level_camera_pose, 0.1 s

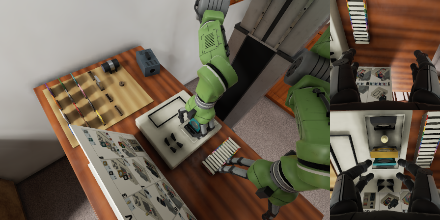R 144 521 280, 0 100 1, 63 1 -77, 58, tips 18 -37 147, 18 37 147, -18 36 146, -18 -37 147. L 263 472 66, 0 100 0, 63 0 -77, 126, tips 18 74 147, 18 -74 147, -18 -74 147, -18 74 147. Base. Camera 623, 7 83 55, 100 -8 0
R536630320500600501563501423058t500500500i500500500m500500500r500500500 L566618266500600500563500423126t500500500i500500500m500500500r500500500 B500500500

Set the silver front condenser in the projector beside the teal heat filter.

hold
